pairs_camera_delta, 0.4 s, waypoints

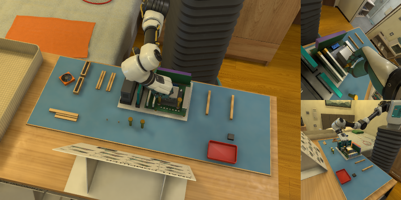R 38 -21 1236, -5 56 83, 99 -9 12, 10, tips 14 34 124, 23 59 125, 6 58 125, -10 42 57, -22 41 52. Base. Camera 1113, 5 -55 -83

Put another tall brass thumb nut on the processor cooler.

position x=+0 y=-2 z=+1 rotation rx=-1.7 ry=+21.5 rz=+32.7 grip=-10 thumb thumb_x=+2 thumb_y=+13 thumb_z=-4 index index_x=-2 index_y=-7 index_z=-2 middle middle_x=+0 middle_y=-7 middle_z=-3 ring ring_x=+0 ring_y=+0 ring_z=-1 little little_x=+1 little_y=+0 little_z=+1 | base forward=+0 left=+0 turn_left=+0.0
